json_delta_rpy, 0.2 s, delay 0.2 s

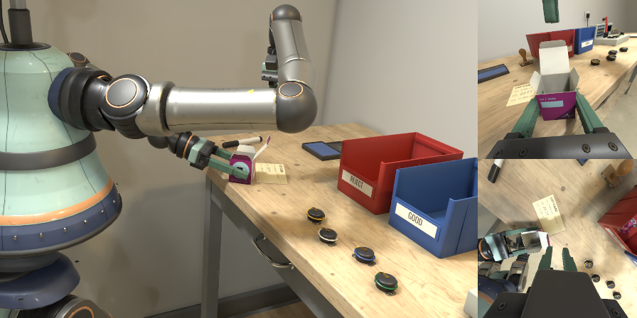R 335 -440 156, 1 -2 -100, -12 -99 2, 20. L 331 -372 27, 13 -96 -27, -99 -13 -1, 55. Camera -696 -694 480, 88 29 -37, 34 -94 6

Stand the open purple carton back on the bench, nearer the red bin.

{"right": {"position": {"x": -1.8, "y": 22.5, "z": -16.5}, "rotation": {"roll": -0.1, "pitch": -0.2, "yaw": 4.0}}, "left": {"grip": 0.65}}
